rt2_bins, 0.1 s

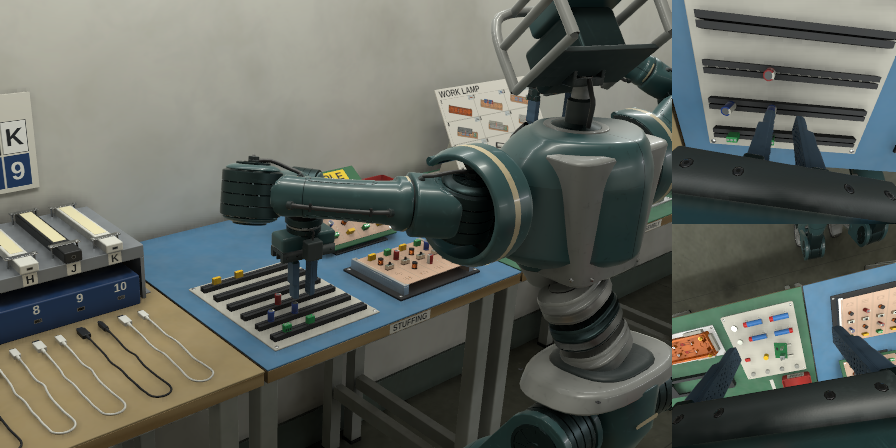R 311 -332 309, 0 0 -100, 0 100 0, 110. L 403 252 54, 1 0 -100, -13 -99 0, 23. Base. Camera -688 1099 732, 71 -60 -37, -64 -77 3

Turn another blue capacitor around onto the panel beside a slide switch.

0 128 128 128 128 128 128 0 128 131 125 127 128 134 202 128 128 128
